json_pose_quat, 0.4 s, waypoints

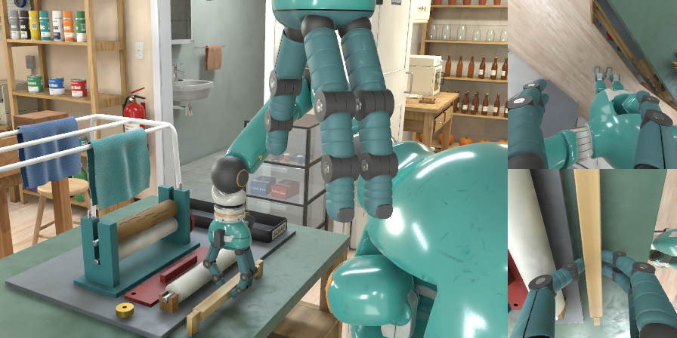R 228 -426 898, 0 0 -100, -71 70 0, 17, tips 0 -17 144, 12 18 146, -12 18 146. L 316 196 1325, 0 0 -100, 0 -100 0, 126, tips 0 75 145, 12 -74 147, -12 -74 147. Base. Camera 449 521 1416, -26 -93 -27, -96 27 1
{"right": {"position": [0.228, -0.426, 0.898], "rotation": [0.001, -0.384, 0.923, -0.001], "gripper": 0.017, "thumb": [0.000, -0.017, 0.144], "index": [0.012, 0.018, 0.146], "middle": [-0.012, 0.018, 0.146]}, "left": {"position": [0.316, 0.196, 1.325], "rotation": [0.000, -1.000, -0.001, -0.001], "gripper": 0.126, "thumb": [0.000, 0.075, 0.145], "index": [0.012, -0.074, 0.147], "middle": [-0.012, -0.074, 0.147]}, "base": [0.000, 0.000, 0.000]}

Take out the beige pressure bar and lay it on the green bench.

{"right": {"position": [0.228, -0.426, 0.897], "gripper": 0.020, "thumb": [0.000, -0.019, 0.144], "index": [0.012, 0.020, 0.146], "middle": [-0.012, 0.020, 0.146]}, "left": {"position": [0.316, 0.195, 1.325]}}
